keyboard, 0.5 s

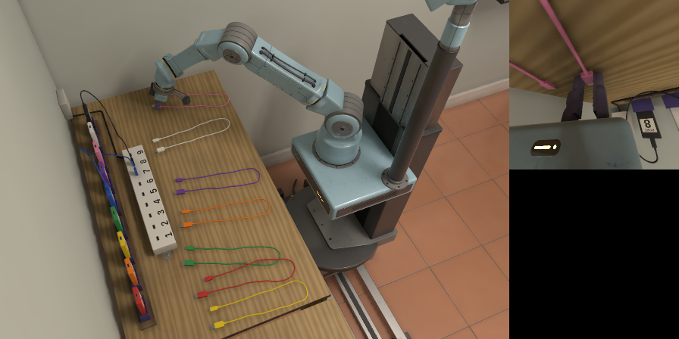R -348 1289 1244, -34 94 0, -2 -1 -100, 15. Base. Camera 1303, 0 80 60, 100 0 0

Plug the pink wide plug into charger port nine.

> a2 r66 s12 i8 q12 j5 x15
